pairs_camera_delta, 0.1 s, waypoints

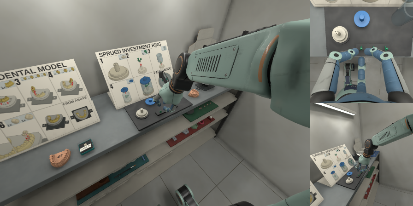R 39 7 559, -25 42 87, 97 12 22, 17, tips 0 -16 147, 15 9 146, -14 9 146. Base. Camera 462, 0 -75 -66

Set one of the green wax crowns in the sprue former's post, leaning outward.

position x=-1 y=+8 z=+9 rotation rx=+0.2 ry=-0.1 rz=+0.1 grip=+1 index index_x=+0 index_y=+0 index_z=+0 middle middle_x=+0 middle_y=+0 middle_z=+0 | base forward=+0 left=+0 turn_left=+0.0
